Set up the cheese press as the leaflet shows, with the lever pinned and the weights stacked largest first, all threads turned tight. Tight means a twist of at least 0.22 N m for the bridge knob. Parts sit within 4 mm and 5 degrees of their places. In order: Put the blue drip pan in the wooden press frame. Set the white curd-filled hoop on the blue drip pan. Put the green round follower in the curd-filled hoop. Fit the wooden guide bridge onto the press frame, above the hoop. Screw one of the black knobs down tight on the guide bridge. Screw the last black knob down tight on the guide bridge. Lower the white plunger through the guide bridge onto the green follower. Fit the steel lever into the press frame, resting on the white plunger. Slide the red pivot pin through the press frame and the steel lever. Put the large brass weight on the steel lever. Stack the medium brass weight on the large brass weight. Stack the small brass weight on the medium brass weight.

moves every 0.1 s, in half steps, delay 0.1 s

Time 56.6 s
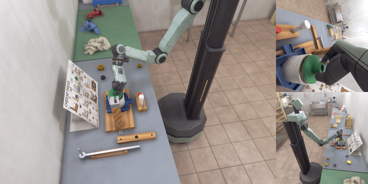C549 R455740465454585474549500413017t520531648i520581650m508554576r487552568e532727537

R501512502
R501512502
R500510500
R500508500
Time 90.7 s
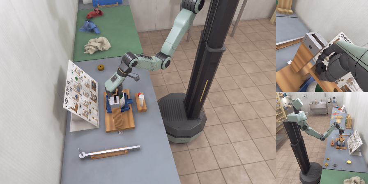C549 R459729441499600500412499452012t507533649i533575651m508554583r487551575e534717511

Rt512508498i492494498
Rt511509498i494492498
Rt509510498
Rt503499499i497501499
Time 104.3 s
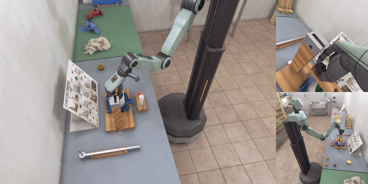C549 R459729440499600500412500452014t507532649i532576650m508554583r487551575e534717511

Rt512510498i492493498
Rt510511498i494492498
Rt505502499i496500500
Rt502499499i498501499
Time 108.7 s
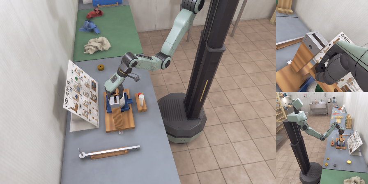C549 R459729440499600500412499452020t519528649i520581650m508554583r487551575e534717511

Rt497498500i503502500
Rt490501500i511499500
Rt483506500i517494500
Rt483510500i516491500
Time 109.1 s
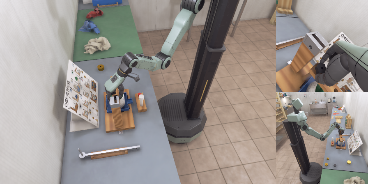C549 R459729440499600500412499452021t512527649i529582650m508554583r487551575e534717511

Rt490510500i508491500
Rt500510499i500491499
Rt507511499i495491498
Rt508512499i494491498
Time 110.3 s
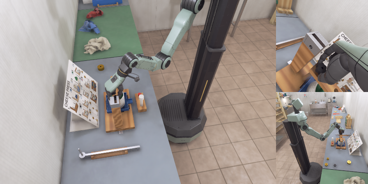C549 R459729440499600500412499452018t512529649i527579650m508554583r487551575e534717512

Rt508512498
Rt503501499i498501499
Rt500498499i499504500
Rt498498499i501503500
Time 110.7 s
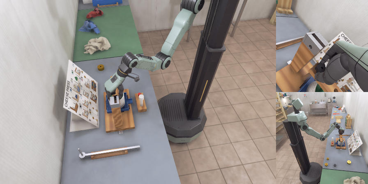C549 R459729441499600500412499452020t520528649i521581650m508554583r487551575e534717512

Rt492500500i508501500
Rt485504500i515496500
Rt482509500i517492500
Rt487510500i512490500
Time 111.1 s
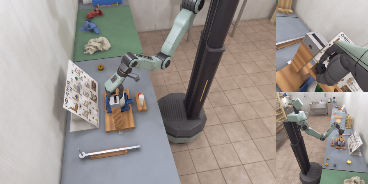C549 R459729441499600500412499452019t507529649i533581650m508554583r487551575e534717511

Rt496510500i504491499
Rt505510499i497491498
R500500500t508511499i494491498
Rt509509499i494493498
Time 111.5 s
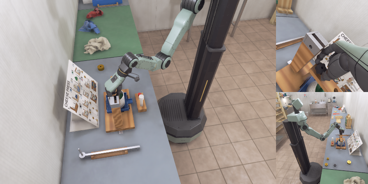C549 R459729441499600500412500452007t499536649i540572650m508554583r487551575e534717512

Rt509508500
Rt511507500i494494498
Rt512507499i492495498
Rt513507498i491495497
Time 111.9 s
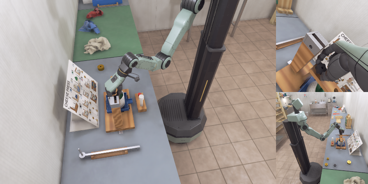C549 R459729441499600500412499452012t503533649i535575651m508554583r487551575e534717512

Rt514508498i491494497
Rt514510498i492493497
Rt512511498i493492498
Rt510511497i495491497
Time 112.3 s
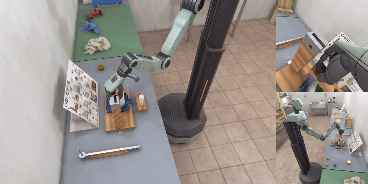C549 R459729441499600500412499452018t516529649i524580651m508554583r487551575e534717512

Rt503501499i496499499
Rt501498499i498502499
Rt500498500i500503500
Rt495499500i505502500
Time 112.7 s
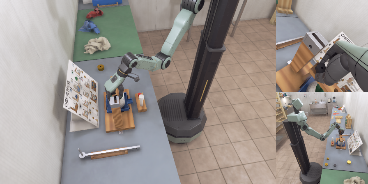C549 R459729440499600500412499452022t519527649i520583650m508554583r487551575e534717512

Rt488502500i513498500
Rt482507500i517493500
Rt484510500i515491500
Rt493510500i507491500
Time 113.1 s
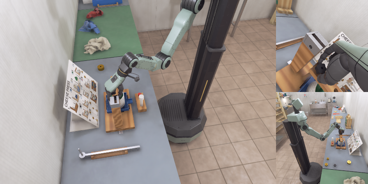C549 R459729440499600500412499452014t500532649i539577650m508554583r487551575e534717511

Rt502510499i499491499
Rt507511499i494490498
Rt509509500
Rt509508500i494493498
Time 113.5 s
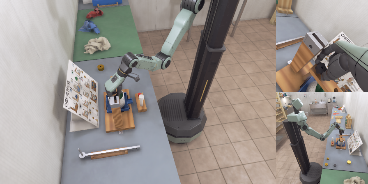C549 R459729441499600500412500452007t499536649i539571650m508554583r487551575e535717512

Rt510507500i494494498
Rt511507499i493495498
Rt513507498i492495497
Rt514508498i491494497
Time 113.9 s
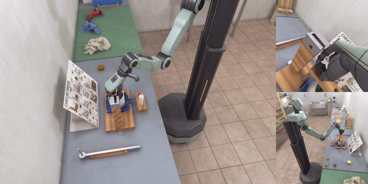C549 R459729440499600500412499452014t505532649i534576651m508554583r487551575e534717512

Rt513509498i491493497
Rt512510497i492492497
Rt510511497i494491497
Rt505502499i496499499
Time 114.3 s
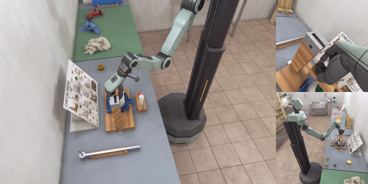C549 R459729441499600500412499452019t516529649i523580650m508554583r487551575e535717512

Rt502500500i498501500
Rt501498500i500503500
Rt498499500i502502500
Rt491501500i509500500
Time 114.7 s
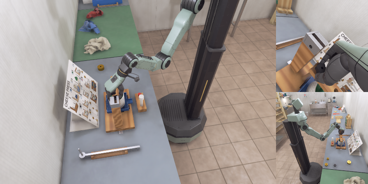C549 R459729441499600500412499452022t519527649i521583650m508554583r487551575e534717512

Rt484505500i516495500
Rt482509500i517491500
Rt489510499i511491499
Rt498510499i502491499
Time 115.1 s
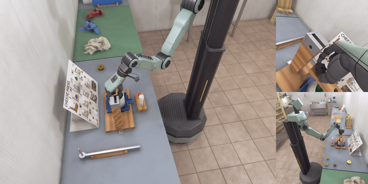C549 R459729441499600500412499452011t499534649i540575650m508554583r487551575e534717511

Rt506510499i496491498
Rt508511499i493490498
Rt509508500i494493498
Rt509508500i494494498
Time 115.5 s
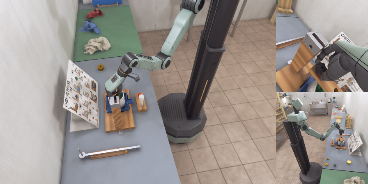C549 R459729440499600500412499452007t500536649i539572650m508554583r487551575e535717511

Rt511507500i494494498
Rt512507499i492495498
Rt513507498i491495497
Rt514508498i491494497
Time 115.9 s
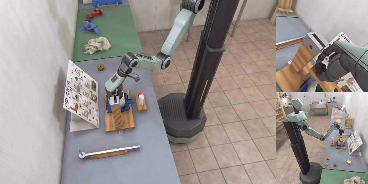C549 R459729440499600500412499452014t505532649i533576651m508554583r487551575e534717511

Rt513510498i492492497
Rt511511497i493491497
Rt509512497
Rt503501499i497500499
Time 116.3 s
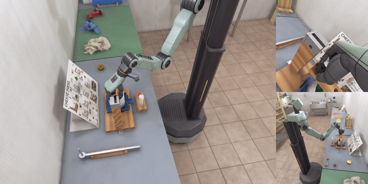C549 R459729441499600500412499452019t518529649i522580650m508554583r487551575e534717512

Rt501498500i499503500
Rt499498500i501503500
Rt494500500i507501500
Rt486503500i514497500
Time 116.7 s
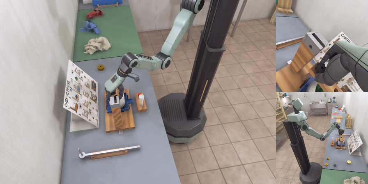C549 R459729441499600500412499452023t517527649i523583650m508554583r487551575e534717511

Rt482508500i517492500
Rt485510500i514491500
Rt494510499i505491499
Rt503510499i497491498
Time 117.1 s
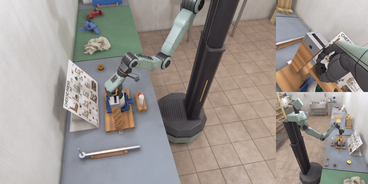C549 R459729441499600500412499452011t499534649i541575650m508554583r487551575e534717511

Rt508511499i494490498
Rt509508500i494492499
Rt509508500i494493498
Rt511507500i494494498
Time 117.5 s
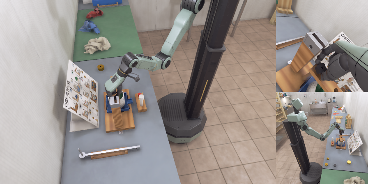C549 R459729440499600500412499452008t500536649i539572651m508554583r487551575e535717512

Rt512507499i493494497
Rt513507498i492495497
Rt514508498i491494497
R500500500t514509498i491493497
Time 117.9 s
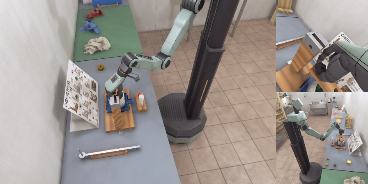C549 R459729441499600500412499452017t509530649i531578651m508554583r487551575e534717512

Rt512511498i492492498
Rt510512497i494491497
Rt504502499i496499499
Rt502499499i499501499
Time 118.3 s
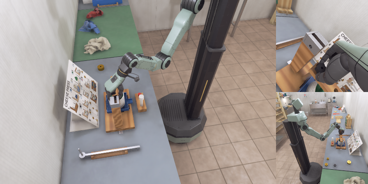C549 R459729441499600500412499452019t519529649i521581650m508554583r487551575e535717512

Rt501498500i500503500
Rt497499500i504502500
Rt489502500i510499500
Rt483507500i516494500
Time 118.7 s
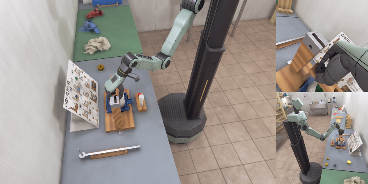C549 R459729440499600500412499452022t514527649i526583650m508554583r487551575e534717511

Rt483510500i516491500
Rt491510500i509491500
Rt500510499i501491499
Rt507511499i495490498
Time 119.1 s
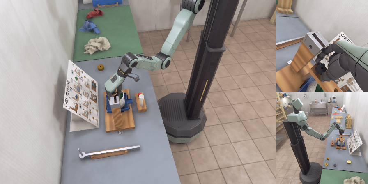C549 R459729440499600500412500452009t499535649i541574650m508554583r487551575e534717511

Rt508511499i493490498
Rt509508500i494493498
Rt510507500i494494498
Rt511507499i493494497
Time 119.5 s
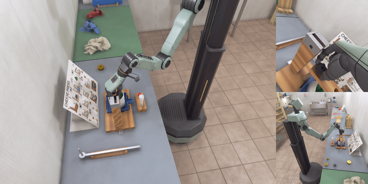C549 R459729440499600500412499452009t500535649i538573651m508554583r487551575e535717512

Rt512507498i492494497
Rt513508498i491494497
Rt514509498i491493497
Rt513510498i492492498
